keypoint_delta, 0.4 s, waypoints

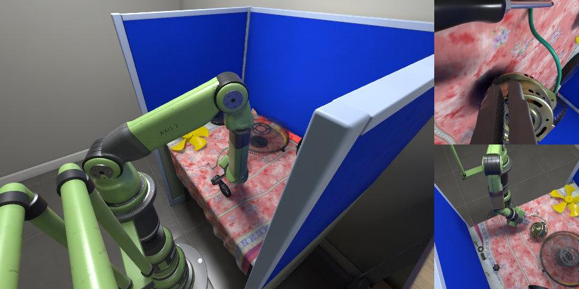R 57 595 550, -2 66 75, -74 -52 44, 7. Camera 645, 0 65 76, 100 0 0

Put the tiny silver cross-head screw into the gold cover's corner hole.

R500517518495501501495500500
